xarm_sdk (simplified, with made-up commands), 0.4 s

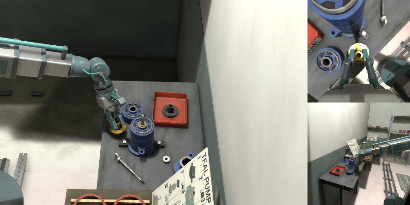R 662 54 18, 28 -29 -91, -72 -69 0, 19. Base. Camera 745 -977 1252, 3 68 -73, 100 0 4
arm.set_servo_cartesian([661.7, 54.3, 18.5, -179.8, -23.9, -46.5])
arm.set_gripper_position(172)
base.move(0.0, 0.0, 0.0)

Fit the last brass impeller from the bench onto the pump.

arm.set_servo_cartesian([673.2, 48.0, 85.5, -179.8, -23.9, -46.5])
arm.set_gripper_position(0)
